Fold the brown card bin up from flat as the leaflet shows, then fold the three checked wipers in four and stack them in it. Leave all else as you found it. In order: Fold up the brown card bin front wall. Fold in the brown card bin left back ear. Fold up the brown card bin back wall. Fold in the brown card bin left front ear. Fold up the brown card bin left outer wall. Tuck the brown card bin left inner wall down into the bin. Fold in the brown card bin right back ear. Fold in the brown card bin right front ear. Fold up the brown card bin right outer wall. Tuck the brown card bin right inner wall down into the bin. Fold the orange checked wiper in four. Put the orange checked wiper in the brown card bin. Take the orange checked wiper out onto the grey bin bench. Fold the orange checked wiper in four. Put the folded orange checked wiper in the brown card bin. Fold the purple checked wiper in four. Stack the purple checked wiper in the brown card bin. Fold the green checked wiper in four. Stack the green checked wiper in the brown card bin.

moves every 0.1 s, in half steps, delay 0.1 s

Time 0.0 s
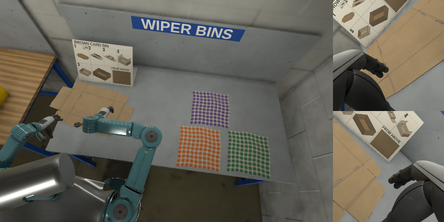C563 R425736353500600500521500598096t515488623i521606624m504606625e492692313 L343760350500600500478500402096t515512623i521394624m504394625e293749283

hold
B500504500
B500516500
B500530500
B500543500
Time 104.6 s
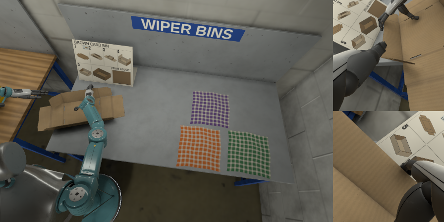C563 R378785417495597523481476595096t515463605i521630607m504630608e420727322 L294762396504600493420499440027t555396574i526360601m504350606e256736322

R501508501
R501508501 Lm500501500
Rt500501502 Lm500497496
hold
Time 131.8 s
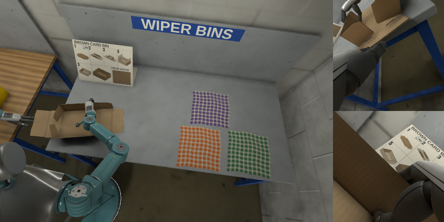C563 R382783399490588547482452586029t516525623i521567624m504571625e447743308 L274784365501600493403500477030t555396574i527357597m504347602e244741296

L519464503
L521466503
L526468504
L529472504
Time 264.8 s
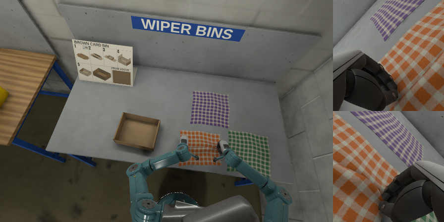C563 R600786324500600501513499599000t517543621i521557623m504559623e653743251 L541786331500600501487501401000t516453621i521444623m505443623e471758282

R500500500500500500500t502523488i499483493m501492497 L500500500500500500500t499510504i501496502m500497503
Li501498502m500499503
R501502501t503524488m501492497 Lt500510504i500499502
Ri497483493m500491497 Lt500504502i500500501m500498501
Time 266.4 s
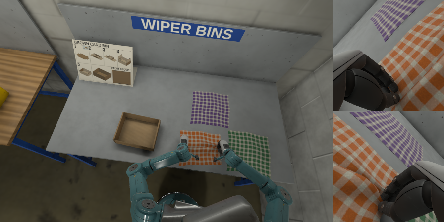C563 R600785324500600501513499599000t516542623i521556625m505558625e653743251 L541785331500600501487501401004t515463624i521443626m504443625e471758283

Rt500508497i500493497m500497499 L501480501i500498500
L501486499t500503500i500497499m500497500
Rt500507498i500493498 L500494497t500501499i500500499m500498500
L500498494503498500500t500504499i500496499m500495500
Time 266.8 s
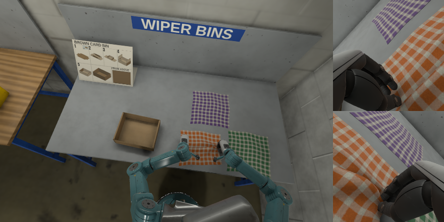C563 R600785324500600501513499599000t516542623i521557625m505558625e653743251 L541782331500600501487501401012t515467624i521440625m504440625e472757284

L502498491t500502500i500498500m500498500
L505498488t500506500i500494500m500494500
Rt500506498i500494498 L504500487t500503500i500497500m500497500
Rt500505498i500495498 L502500489t500507500i500493500m500493500
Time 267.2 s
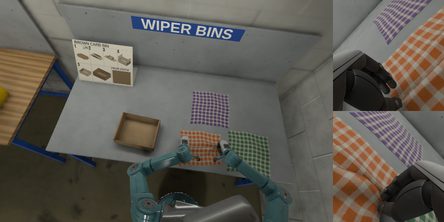C563 R600785324500600501513499599000t516542623i521556625m505558625e653743251 L542781329500600502488502401021t515471624i521435625m504435625e472758283

Rt500504498m500498499 L501500490503498500500t500502500i500498500m500498500
Rt500504499i500496499 L502500491t500506500i500494500m500494500
L503502494
Rt500507498i499494498m500497499 L501508499
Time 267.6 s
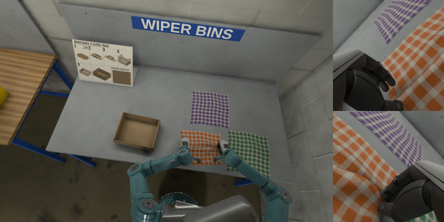C563 R600785324500600501513499599001t516541623i521556625m505558625e653743251 L542781327500600503488503401031t515476624i521430625m504429625e472759282

Rt500506498 L500516500
Rt500505498i499495498 L499516501
Rt500504498i500496498m500498499 L500514500
Rt500503499i500496499 L500510500
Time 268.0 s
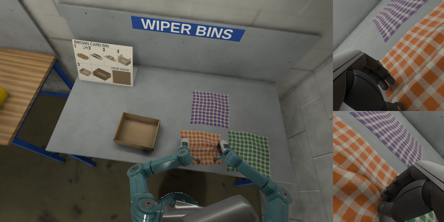C563 R600785324500600501513499599000t516541623i521556625m504558625e653743251 L542785327500600503488503401035t515478624i521428625m504428625e472760281

Rt500504499
Rt500507498i500494498m500497499
hold
Rt500506498i500495498
Rt500505498m500498499 L500502500
Ri499496499 L500506500
Rt500504499 L500508500
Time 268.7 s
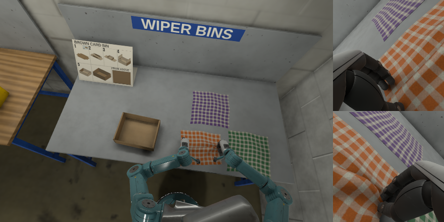C563 R600785324500600501513499599000t516541623i521556625m504557625e653743251 L542785327501600503488503401034t515478624i521428625m504428625e471760280

L500508500
L500510500
Lt501501500
L499508501t501501501
Rt500503499i500497499 Lt502502501
L500506500
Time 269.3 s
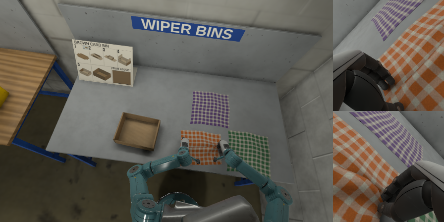C563 R600785324500600501513499599000t516541623i521556625m504557625e653743251 L542785327501600503488503401035t514478624i521428625m504428625e471760280

Rt500502500m500499500
hold
R500504500i500498499
hold
Rt500501500
Rt499500500i500498500 Lt502502501
L500508500
Rt500499500 L500508500499500501500
L500510500496500502500
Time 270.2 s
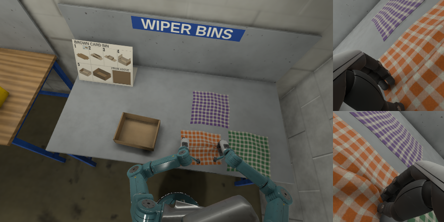C563 R600785324500600501513499599001t515541624i521556626m504557625e653743251 L542785327500600503488503401035t515478625i521428625m504428625e472760281

hold
Lt503502500
L499508499
hold
Ri500499500
hold
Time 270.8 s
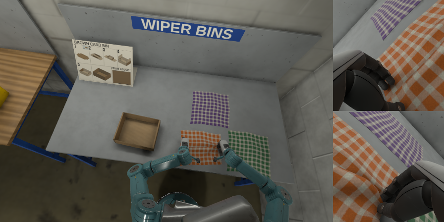C563 R600785324500600501513499599001t516540624i521556626m504557625e653743251 L542785327500600501488501401035t515478625i521428625m504428625e472760281

Lt502502501
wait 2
Lt501498500
L501508499497500500500t501490498i500505499m500503499
Lt501485496i499509498m500505499
Lt500498500i500503500m500503500
Lt499501501i500501501m500503501
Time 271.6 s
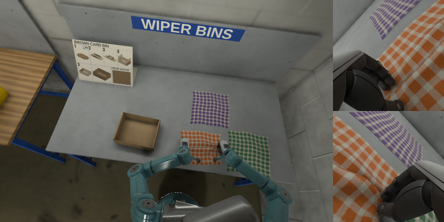C563 R600785324500600501513499599001t516540624i521556626m504557625e653743251 L542786327500600500489500401021t516468622i521434624m504431624e472760281

L500506500497500500500t499505502i500497501m500498501
Lt500494499i500503500m500502500
Lt501485496i500509498m500505499
L499508499t502481494i500511497m500506498
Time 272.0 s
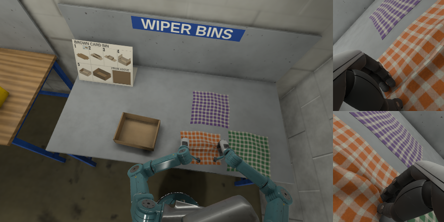C563 R600785324500600501513499599001t516540624i521556626m504557625e653743251 L542786327500600499489499401020t515469623i521434624m504433624e472759281

Li500510497m500506499
Lt501490497i499507498m500505499
L500508500
Li499507498
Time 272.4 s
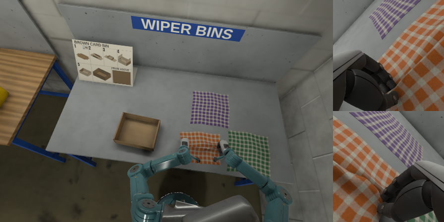C563 R600785324500600501513499599001t516540624i521556626m504557625e653743251 L542786327500600499489499401004t516459621i521441623m504438624e472760281

Lt501491497i500508498m500504499
L499510499t502490497m500505499
hold
L499508499t502489496i500509497m500505499
Lm500505499
Lt501489496i499510497
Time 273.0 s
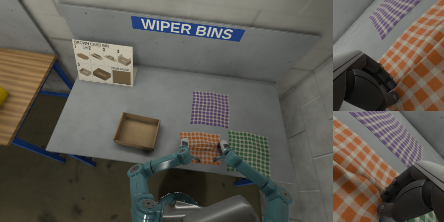C563 R600785324500600501513499599001t516540624i521556626m504557625e653743251 L542786327500600499489499401003t515459622i521442624m504440624e472760281

hold
Lt501488496m500505499
Lt502487495i499510496m500505498
Lm501506498
Li500511496
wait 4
R500498500t500503500i500498499m500498500 L499500499
R500490500t501513495i500491496m500495498 L499492499
R500480500t503524489i499484492m500491496 L500480500
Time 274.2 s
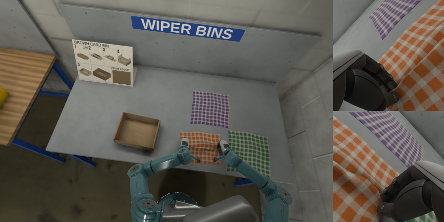C563 R600785324500600501513499599001t516540624i521555626m504557625e653742251 L542785327500600499489499401001t516458622i522442624m505441624e472759281

R499472501t504533482i498478489m500488494 L501468501
R500468503 L501464501t502487495
R500468503 L500466503
R500470503 L502468504503502500500
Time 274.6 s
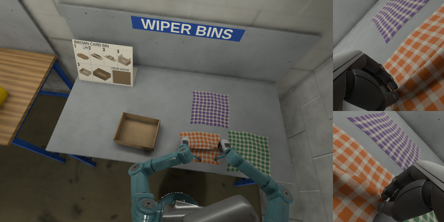C563 R600779324500600501513499599000t516543623i522555625m504549622e653740253 L542779327500600499489499401000t516458622i522443624m505442624e474758284

R500470503t505528485m501497499 L502468507t502486495m500505498
R500470506503502500500 L502470513504502501500
R500472508504504498500 L501470517506504500500
R502472510504504498500 L501472523i499511496
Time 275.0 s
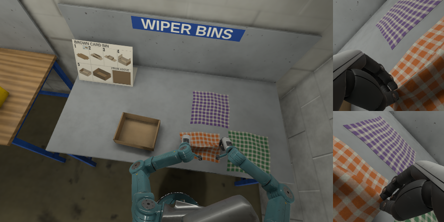C563 R600772325500600502514498599000t514546622i523555625m504548622e653738255 L542772329500600502487502401000t516457622i522443624m505441625e475755287

R502472513 L501472525504502498500m500506498
R504472514503502500500 L503474527506504500500
R504472517506504500500 L501476528506504500500t502486494
R502474518 L503476530506502500500
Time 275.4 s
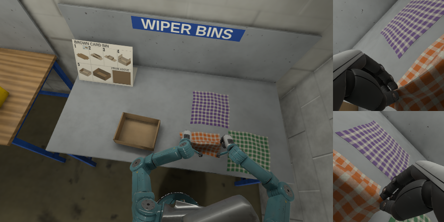C563 R601766328501600505516495599000t514546622i523555625m504548622e653736257 L543766335500600505484505401000t516458622i522443624m505442625e476752290

R502476518503502500500 L504478528506502500500
R504478517504502498500e499484513 L504480528504504498500
R504480517504504498500 L504480528504504498500
R505482518504504498500 L506482527506502500500
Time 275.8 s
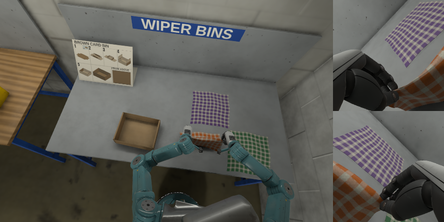C563 R602761332502600508518492598000t514546622i523555625m504548622e652733260 L543761341501600509482509402000t516458622i522443624m505442625e477750293

R505482521506502500500 L507484528506502500500e504482514
R504482522506502500500 L507484528504502498500
R505484524506502500500 L506484529504502498500
R506486527506502500500 L507486531504502498500
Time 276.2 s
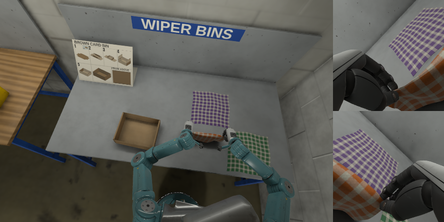C563 R603757337502599511520489597000t514546622i523555625m504548622e651731262 L545757348502599512481512403000t516458622i522443624m505442625e478746296

R506486527504502498500 L507486534506502500500
R506488527504502498500 L507488534506502500500
R506488527506502500500 L506490532504502498500
R505490524506500500500 L506492527504502498500
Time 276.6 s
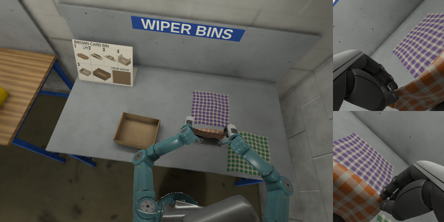C563 R604754343503599514521485597000t514546622i523555625m504548622e649730264 L546755355502599515479515403000t516458622i522443624m505442625e480744298

R505494518504500498500 L505494518
L502498510
R500500503
hold
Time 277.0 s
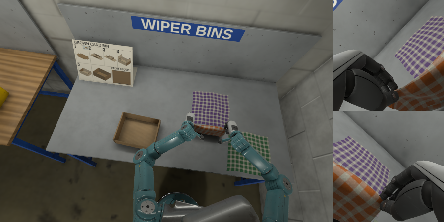C563 R605753346504599517521483596000t514546622i523555625m504548622e649730265 L547753359503599517479517404000t516458622i522443624m505442625e481743299

hold
hold
hold
hold
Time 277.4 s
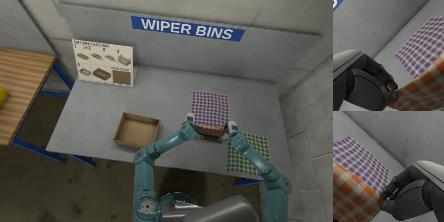C563 R605753346504599517521483596000t514546622i523555625m504548622e648730265 L547753359503599517479517404000t516458622i522443624m505442625e481743299

hold
hold
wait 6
L501500499
R498502493 L500502494
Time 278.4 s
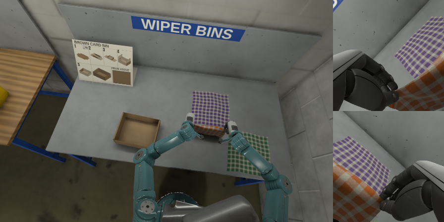C563 R605753346504599517521483596000t514546622i523555625m504548622e649730265 L547753359503599517479517404000t516458622i522443624m505442625e481743299

R496506486 L498506487
R498510479 L495510479501500499500
R496512475 L494512473
R493514472503502500500 L493514472503500500500
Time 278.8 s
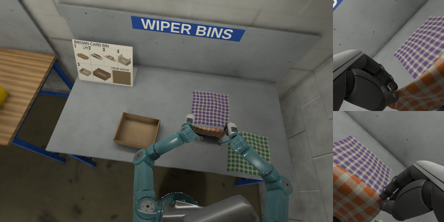C563 R604755343504599517521483596000t514546622i523555625m504548622e650731263 L547755355504598517479518404000t516458622i522443624m505442625e479745297

R493516472 L493516472
R494516473 L494516473
R494518473500500500500 L494516473
R494518473e511508485 L493518475501500499500
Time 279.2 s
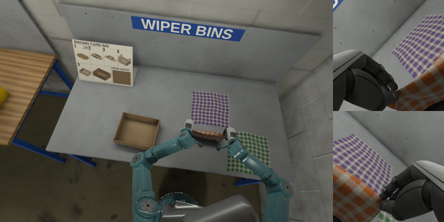C563 R603758337504598518522481596000t514546622i523555625m504548622e651735260 L545758349504598519479519404000t516458622i522443624m505442625e476749294

R494518473503500500500e511508485 L495518476
R493518475503500500500 L496518475503500500500
R493520475 L496520475
R495520476501500499500 L495520476503500500500
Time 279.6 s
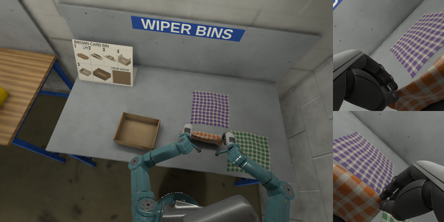C563 R601762331504598520522480596000t514546622i523555625m504548622e653737256 L544762344504598520479521405000t516458622i522443624m505442625e473752290

R495522476503500500500 L495520476e482508484
R495522476503500500500 L495522476503500500500e482508484
R495522476503500500500 L495524476503500500500
R496522478504500498500 L495522479503500500500
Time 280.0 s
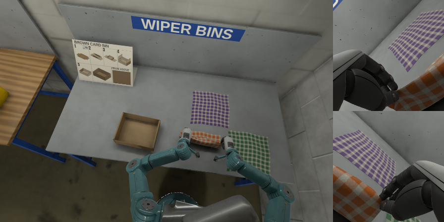C563 R600767326505598522521478595000t514546622i523555625m504548622e654740253 L543767339505597522479523405000t516458622i522443624m505442625e470755286

R496522478504500498500 L495522479503500500500
R495524476 L496522478504500498500m500506497
R493524478503500500500 L496524478504500498500
R495524479504500498500 L495524479
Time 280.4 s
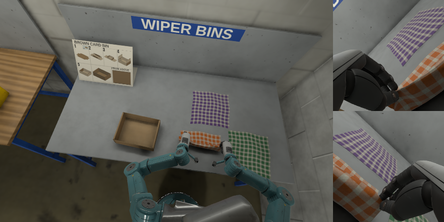C563 R599771321505597524521475595000t514546622i523555625m504548622e654743249 L542772334505597525479526406000t516458622i522443624m504442625e467757281

R496524478504500498500 L495522479503500500500
R496524478503500500500 L495524479504500498500
R495524479503500500500 L496526478504500498500
R495524479504500498500 L496524478504500498500
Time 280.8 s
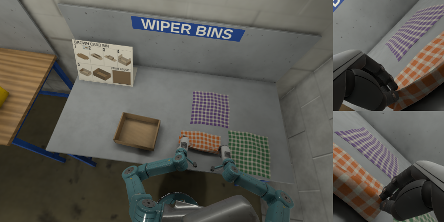C563 R598777317506596527521473594000t514546622i523555625m504548622e654746245 L541777329506596528479528406000t516458622i522443624m504442625e464760276

R495524479504500498500e502508486 L495524479503500500500
R496522478503500500500 L496522478503500500500
R496520478503500500500 L496518478
R495516479 L496514480e490502491
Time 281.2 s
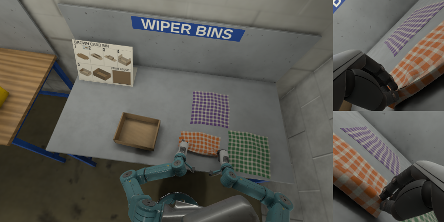C563 R597781312506595529521470593000t514546622i523555625m504548622e655748241 L540782325507595530479531407000t516458622i522443624m504442625e461761272

R495508485 L496510486
R500504492t505527485 L497506492
R500502497
hold
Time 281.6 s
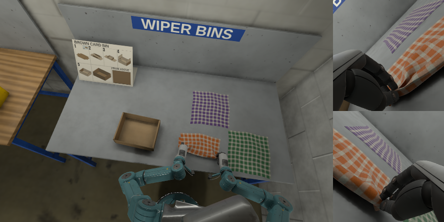C563 R596783309506595530521469593000t514546622i523555625m504549622e655749240 L539783322507595530479531407000t516458622i522443624m504442625e460761271

hold
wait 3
L501502501
hold
hold
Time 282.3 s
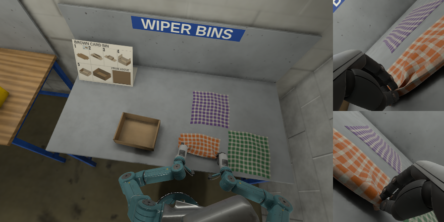C563 R596783309507595530521469593000t514546622i523555625m504549622e655749240 L539784322507595530479531407000t516458622i522443624m504442625e460762271

hold
Rt505524487i497480490m500497498
Rt503512494i497488495m500501500
Rt501495501i499499499m500508503 Lt501487495i499510497m500505498
Rt502489502i500503500m500509503 L500500500t500495498i499506498m500503499
Rt503488503 Lt500504501i499501500m500501500
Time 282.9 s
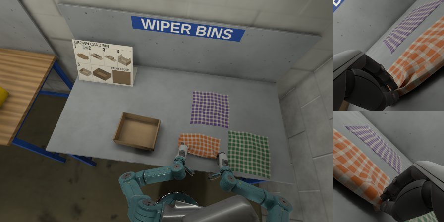C563 R596783309507595530521469593000t513542623i521557625m504554624e655749240 L539784322507595530479531407000t516458623i521443625m504442625e460762271

Rt503490502i500502500m500505502 Lt500507502i500499501m500500501
Rt501492501i500504500m500506501 Lt500510502i500495501m500497500
R500498500t500497500i500503500m500504500 L500498500
Rt499500500m500502500 Lt500504500i500497500
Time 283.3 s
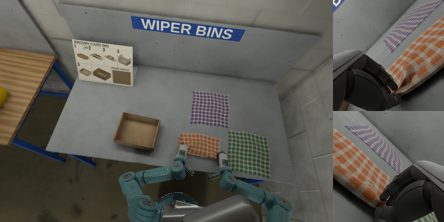C563 R596783309507595530521469593014t516531625i521561625m504561625e655749240 L539783322507595530479531407012t515467625i521440626m504440625e460762271

hold
Rt499499500i500502500m500502500 Lt500502500i500498500m500497500
R500498500 L500498500
Rt500495500i500505500m500505500 Lt500504500i500495500m500495500
R501496499 L500496500
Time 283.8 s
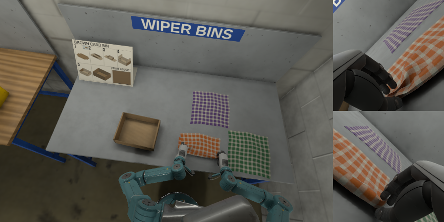C563 R596783309507595530521469593018t515530625i521563625m504563625e655749240 L539783322507595530479531407018t515470625i521437625m504436625e460761271

R500494494t500496500i500504500m500504500 L498494496t500504500i500495500m500496500
R498490490t500496500i500503500m500504500 L498490490t500504500m500497500
R497486489t500496500i500504500m500504500 L497486489t500505500i500496500m500496500
R497482489t500496500i500504500m500504500 L497482489t500505500i500496500m500496500
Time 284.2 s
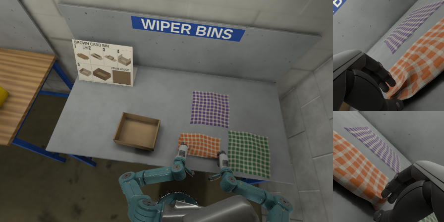C563 R596781307506595530521469593027t515526625i521568625m504568625e655749240 L539781320507595530479531407027t515474624i521432625m504432625e460762271

R500476492t500496500i500504500m500503500 L498476490t500504500i500496500m500496500
R498466496t500496500i500504500m500504500 L500466494t500504500i500496500m500496500
R500458500t500496500m500504500e502486518 L500456500t500504500i500496500m500496500
R500450500t500496500i500503500m500504500e503482524 L500450500
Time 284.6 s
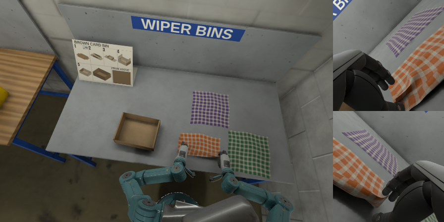C563 R596774306506595530521469593036t515521625i521573625m504573625e655747242 L539774319507595530479531407037t515479624i521427625m504427625e462761273

R501454501497492500500 L499454501499508501500
R504466501493480499500 L497466506494520503500m500499500
R509476502490472499500 L493476510492528506500t500501500
R513478504490470499500 L491478513490530505500
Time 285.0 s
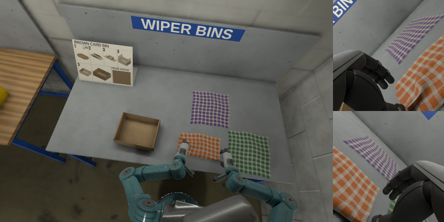C563 R597766306504596526509474596041t515519625i521575625m504575625e660741243 L538766320508596526467527410041t515481624i521425626m504425625e460757278

R519480503492470500500 L487480518490530505500e457456523
R521484503490470502500 L483482522490530505500
R526488504489470501500 L480486525490530505500
R529490504490470499500 L479490529490530505500
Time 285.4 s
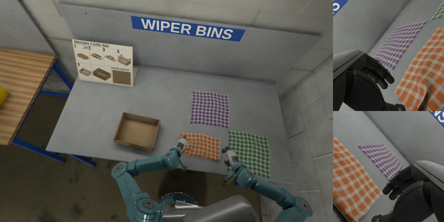C563 R601762307498598519486481597041t515519625i521575625m504575625e669732238 L535762324509598517446519418041t515481624i521425626m504425625e451747282

R529492504492472500500 L480494528492526503500
R523496504493478502500 L483496522493520502500
R514498502496488502500 L489498515496514502500
L495498509
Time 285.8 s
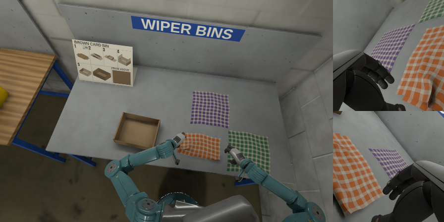C563 R606761307495599514471486595041t515519625i521575625m504575625e673725234 L531761329509599511434514427041t515481624i521425625m504425625e446741284

R501500501 L499500501
hold
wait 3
R501502499
hold
